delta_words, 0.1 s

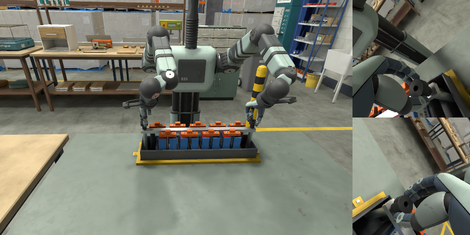R -122 407 717, 0 100 -1, -29 1 96, 28, tips 13 19 105, 20 61 105, 5 58 106, -8 37 47. L 330 408 742, 0 100 -1, 30 -1 -95, 28, tips 13 -17 104, 21 -58 105, 6 -58 105, -9 -36 47. Base. Camera 572, 1 47 88, 100 -2 0

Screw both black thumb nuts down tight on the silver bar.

R right 0 ccw 24 open 3t500498500i500502500m500503500r500500500 L right 1 down 1 ccw 24 open 2t500502499i500497500m500497500r500500500 B500500500
